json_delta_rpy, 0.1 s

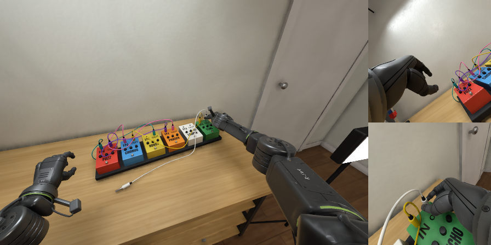R 784 -409 98, 76 35 -55, 41 -91 -1, 5, tips 15 26 105, 15 50 106, 6 38 53, -8 36 47, -19 35 43. L 536 199 210, 76 -7 -64, -64 6 -77, 15, tips 13 -20 104, 13 -59 105, 6 -37 62, -9 -34 55, -18 -33 50. Base. Head -20 35. Camera 136 -29 575, 77 -28 -57, -34 -94 0

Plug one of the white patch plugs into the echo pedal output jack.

{"right": {"position": {"x": 0.3, "y": -0.1, "z": 3.0}, "rotation": {"roll": -0.8, "pitch": 0.9, "yaw": 0.0}, "grip": 0.07, "thumb": {"thumb_x": -0.4, "thumb_y": -1.7, "thumb_z": -0.5}, "index": {"index_x": -0.9, "index_y": 1.2, "index_z": -0.8}}, "left": {"grip": 0.18}}
